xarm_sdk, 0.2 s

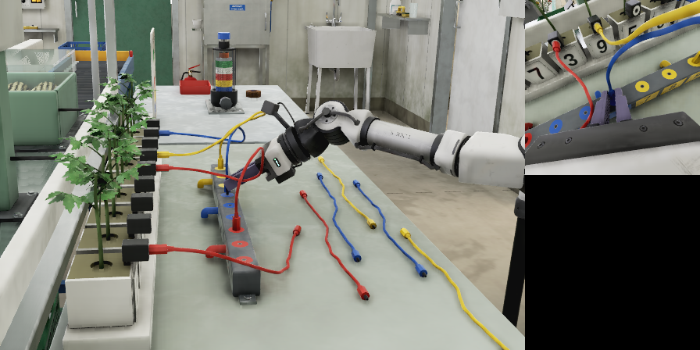R 855 -148 67, 74 -40 -54, -48 -88 0, 11. Base. Camera 1233 958 432, -35 -89 -29, -93 36 2
arm.set_servo_cartesian([855.3, -148.4, 66.5, -179.9, -57.1, -28.9])
arm.set_gripper_position(88)
base.move(0.0, 0.0, 0.0)

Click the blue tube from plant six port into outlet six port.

arm.set_servo_cartesian([856.8, -148.6, 53.1, -180.1, -56.3, -28.7])
arm.set_gripper_position(0)
base.move(-0.1, 0.0, 0.0)
